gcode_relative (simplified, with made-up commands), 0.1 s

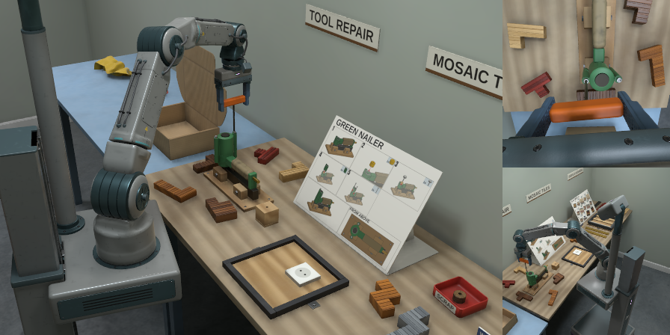R 466 444 262, 0 -2 -100, -95 -30 1, 83. Base. Camera -5 -1241 980, 26 84 -48, 95 -30 0

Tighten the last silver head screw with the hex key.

G91 G1 X-0.1 Y0.0 Z2.0 A0.0 B0.0 C-4.9 S73.2
